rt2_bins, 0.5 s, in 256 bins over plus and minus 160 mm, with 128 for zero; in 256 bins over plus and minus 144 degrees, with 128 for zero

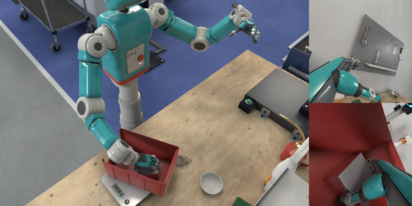R 379 -213 61, 8 -2 -100, 50 87 2, 63, tips 11 -5 81, 13 82 74, 2 80 77, -9 80 75, -18 72 65. L 392 201 452, 16 -98 -11, -93 -12 -35, 63, tips 10 8 81, 14 -69 82, 3 -70 83, -8 -70 80, -19 -69 68. Camera 725 -478 934, -48 43 -76, 66 75 0

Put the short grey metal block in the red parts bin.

0 128 128 128 128 128 128 0 127 114 120 128 130 127 128 130 127 128 131 126 127 133 123 128 128 128 128 128 128 0 128 128 128 128 128 128 128 128 128 128 128 128 128 128 128
